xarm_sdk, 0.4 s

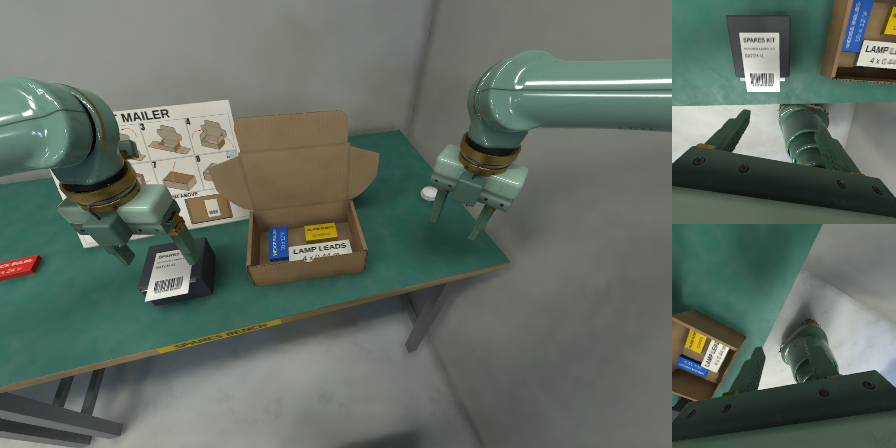R 473 -199 1013, 0 0 -100, -58 -82 1, 55. L 406 270 1010, -1 0 -100, 1 -100 0, 90. Base. Head 0 47. Camera 154 0 1351, 68 0 -73, 0 -100 0
right.set_servo_cartesian([472.7, -199.3, 1013.0, 179.7, 0.0, -35.4])
right.set_gripper_position(426)
left.set_servo_cartesian([406.3, 270.0, 1010.5, -180.0, 0.4, 0.4])
left.set_gripper_position(695)
base.move(0.0, 0.0, 0.0)
head.move(0.1, 46.9)

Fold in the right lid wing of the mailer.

right.set_servo_cartesian([472.9, -199.3, 1013.0, 179.7, 0.0, -35.4])
left.set_servo_cartesian([406.6, 270.1, 1010.5, -180.0, 0.4, 0.4])
base.move(8.6, -5.6, 5.8)
head.move(0.0, 47.0)
